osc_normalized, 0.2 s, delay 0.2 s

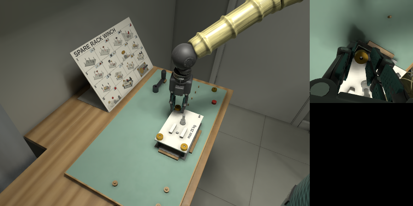R 662 -93 92, -1 0 -100, -87 -49 1, 30. Camera 309 439 701, 49 -54 -69, -73 -69 2

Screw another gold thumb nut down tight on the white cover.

[0.002, 0.005, 0.000, 0.001, -0.001, 0.654, 0.47]
